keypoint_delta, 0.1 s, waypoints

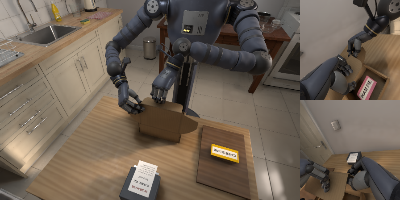R -41 490 470, 78 57 -26, -32 -1 -95, 0, tips 15 39 124, 20 52 125, 4 53 125, -12 53 122, -28 50 109. L 37 465 515, 0 100 0, 69 0 72, 26, tips 15 -26 125, 21 -67 125, 4 -66 125, -13 -68 121, -28 -70 109. Camera 680, -1 69 73, 100 1 0

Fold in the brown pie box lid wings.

R500499501498501500498501500t499499500i500500499m500501500r500501500l500501500 L509462492504501505498501498t500499499i500501500m500497502r500500500l500500500
